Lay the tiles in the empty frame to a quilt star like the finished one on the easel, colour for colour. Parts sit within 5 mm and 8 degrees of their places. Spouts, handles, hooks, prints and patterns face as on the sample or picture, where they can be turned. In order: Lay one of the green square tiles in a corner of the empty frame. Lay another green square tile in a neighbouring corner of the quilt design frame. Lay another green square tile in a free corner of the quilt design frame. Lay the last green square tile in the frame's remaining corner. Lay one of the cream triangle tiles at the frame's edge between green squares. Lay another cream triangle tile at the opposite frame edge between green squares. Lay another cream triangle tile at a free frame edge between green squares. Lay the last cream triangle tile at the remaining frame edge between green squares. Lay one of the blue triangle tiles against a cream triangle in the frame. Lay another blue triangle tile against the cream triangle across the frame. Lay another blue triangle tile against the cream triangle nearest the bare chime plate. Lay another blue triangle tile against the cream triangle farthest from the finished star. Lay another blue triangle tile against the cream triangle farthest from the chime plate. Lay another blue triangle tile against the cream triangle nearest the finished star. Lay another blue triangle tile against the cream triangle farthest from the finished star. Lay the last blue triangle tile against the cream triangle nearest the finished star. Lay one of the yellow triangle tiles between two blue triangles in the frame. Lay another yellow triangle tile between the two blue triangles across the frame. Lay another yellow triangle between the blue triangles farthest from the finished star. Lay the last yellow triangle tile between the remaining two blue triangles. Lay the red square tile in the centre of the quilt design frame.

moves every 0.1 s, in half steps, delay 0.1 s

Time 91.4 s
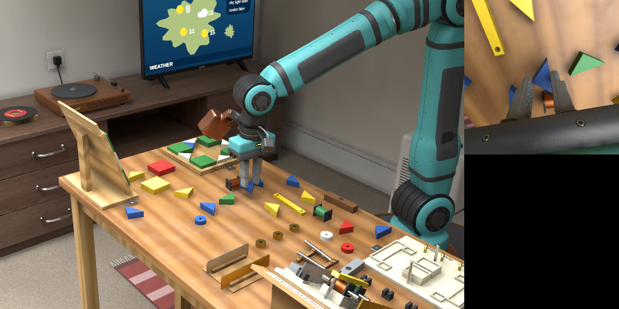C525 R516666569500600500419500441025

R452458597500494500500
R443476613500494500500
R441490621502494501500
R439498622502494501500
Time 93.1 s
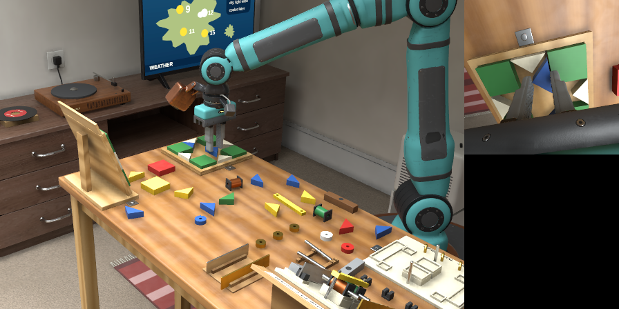C525 R493666614500600500424500435025

R503514499
R503516499
R503516499
R503516499
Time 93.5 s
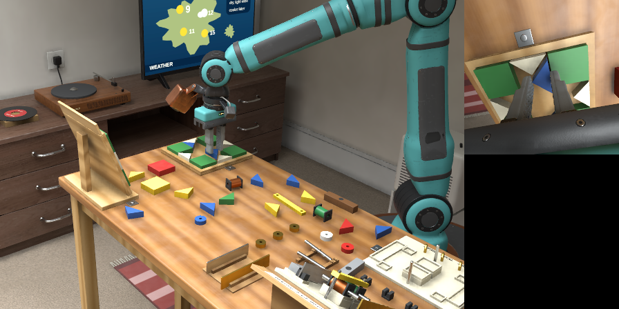C525 R494668614500600500424500435025

R503516499
R502514497
R503512495
hold
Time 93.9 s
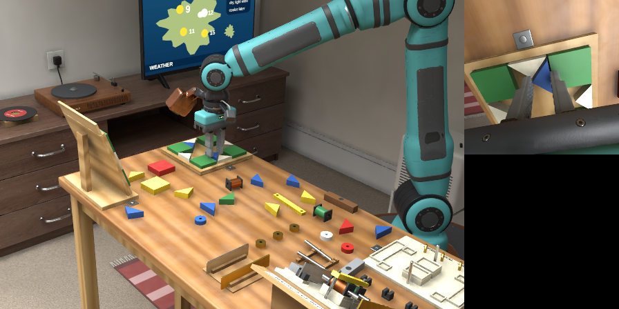C525 R494670613500600500424500435025

hold
hold
hold
R501500498500500500516
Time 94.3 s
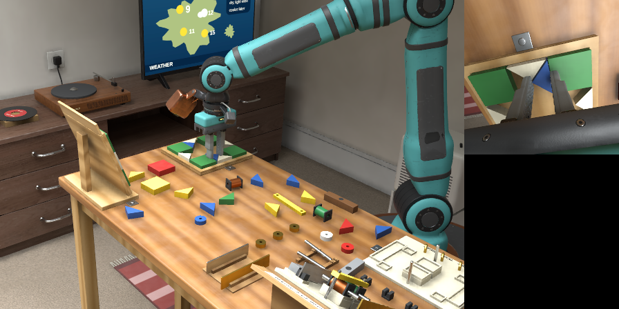C525 R494671613500600500424500435025

hold
hold
hold
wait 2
R502484501
